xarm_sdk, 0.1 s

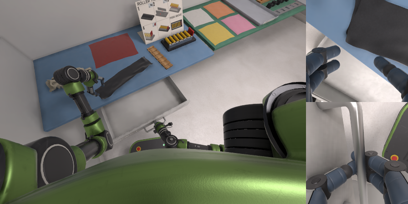R 268 -59 715, 39 14 -91, -86 -31 -41, 0, tips 0 1 141, 12 0 144, -12 1 144. L 510 274 912, 0 0 -100, 82 -57 0, 49, tips 0 34 146, 12 -32 147, -12 -33 147. Base. Head -9 66. Camera 92 -9 1544, 40 -6 -91, -15 -99 0
right.set_servo_cartesian([267.5, -59.0, 714.9, -155.7, 0.1, -69.9])
right.set_gripper_position(0)
right.move_thumb(0.0, 0.7, 140.5)
right.move_index(11.5, 0.4, 144.3)
right.move_middle(-11.5, 0.6, 144.2)
left.set_servo_cartesian([509.7, 274.0, 912.3, 179.8, -0.1, 55.0])
left.set_gripper_position(328)
left.move_thumb(0.0, 33.5, 145.9)
left.move_index(11.5, -32.1, 147.2)
left.move_middle(-11.5, -32.6, 147.0)
base.move(0.0, 0.0, 0.0)
head.move(-8.6, 65.8)

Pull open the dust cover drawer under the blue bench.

right.set_servo_cartesian([256.7, -62.3, 715.5, -155.8, 0.2, -69.9])
right.move_thumb(0.0, 22.8, 123.8)
right.move_index(11.5, -17.2, 134.2)
right.move_middle(-11.5, -17.1, 133.6)
left.set_servo_cartesian([509.5, 274.1, 912.5, 179.7, -0.1, 55.0])
left.set_gripper_position(331)
left.move_thumb(0.0, 33.1, 146.0)
left.move_index(11.5, -32.4, 147.2)
left.move_middle(-11.5, -32.9, 147.0)
base.move(-0.2, 0.1, 0.0)
